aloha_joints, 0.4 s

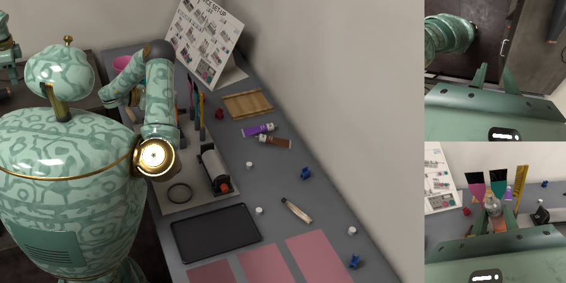R joints 130 -8 -136 104 -144 136 -83, 497 -165 157, 44 -85 -29, -85 -50 17, 33. L joints 140 70 -101 118 -117 136 118, 383 333 263, 0 0 -100, 87 48 0, 36. Torso joints 272. Base. Camera -681 -527 1160, 70 13 -70, 19 -98 0
[2.443, 1.228, -1.757, 2.067, -2.035, 2.380, 2.064, 0.32, 2.273, -0.133, -2.374, 1.813, -2.515, 2.369, -1.440, 0.30, 0.272, 0.000, 0.000, 0.000]

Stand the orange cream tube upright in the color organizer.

[2.443, 1.228, -1.757, 2.067, -2.035, 2.380, 2.064, 0.32, 2.250, -0.144, -2.384, 1.792, -2.518, 2.370, -1.425, 0.27, 0.272, 0.000, 0.000, 0.000]
